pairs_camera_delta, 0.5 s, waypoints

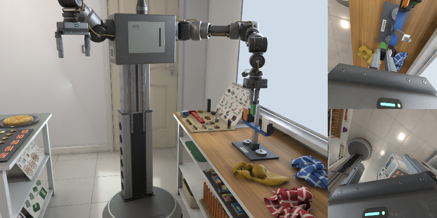R -349 -216 1075, -1 97 26, -62 20 -76, 110. L 461 -37 1407, 0 97 25, 99 -4 16, 13. Base. Camera 629, 0 -97 -26

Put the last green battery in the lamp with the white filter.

R: position x=+1 y=-1 z=-1 rotation rx=+0.1 ry=+0.0 rz=+0.1 | L: position x=+69 y=-17 z=-44 rotation rx=+0.9 ry=-0.2 rz=-0.1 grip=-13 | base forward=+0 left=+0 turn_left=+0.0
